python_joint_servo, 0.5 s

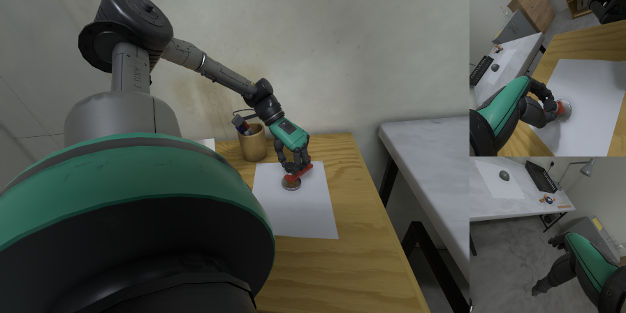R joints 51 121 -19 133 104 -58 33, 409 -331 265, 0 0 -100, 100 0 0, 96, tips 15 -12 123, 21 106 124, 4 106 125, -13 107 122, -28 104 102. L joints 0 121 -33 92 -6 58 63, 386 484 50, 0 0 -100, -34 94 0, 20, tips 15 -26 124, 24 -61 126, 5 -60 125, -9 -41 58, -21 -40 53. Torso joints 174. Base. Head 67 32. Camera 129 82 463, 21 78 -59, 90 -39 -20
right.servo_j([0.898, 2.118, -0.335, 2.328, 1.821, -1.005, 0.579])
right.gripper.move(0.096)
right.move_thumb(0.015, -0.012, 0.123)
right.move_index(0.021, 0.106, 0.124)
right.move_middle(0.004, 0.106, 0.125)
right.move_ring(-0.013, 0.107, 0.122)
right.move_little(-0.028, 0.104, 0.102)
left.servo_j([-0.001, 2.115, -0.571, 1.605, -0.100, 1.018, 1.103])
left.gripper.move(0.020)
left.move_thumb(0.015, -0.026, 0.124)
left.move_index(0.024, -0.061, 0.126)
left.move_middle(0.005, -0.060, 0.125)
left.move_ring(-0.009, -0.041, 0.058)
left.move_little(-0.021, -0.040, 0.053)
torso.move(0.174)
base.move(0.000, 0.000, 0.000)
head.move(1.175, 0.559)

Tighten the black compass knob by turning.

right.servo_j([0.903, 2.120, -0.333, 2.328, 1.826, -1.008, 0.577])
left.servo_j([-0.457, 2.134, -0.066, 1.371, -0.453, 1.491, 0.565])
left.gripper.move(0.005)
left.move_thumb(0.017, -0.055, 0.114)
left.move_index(0.021, -0.045, 0.120)
left.move_middle(0.005, -0.046, 0.119)
left.move_ring(-0.010, -0.042, 0.057)
left.move_little(-0.021, -0.041, 0.051)
torso.move(0.173)
base.move(0.000, 0.000, 0.001)
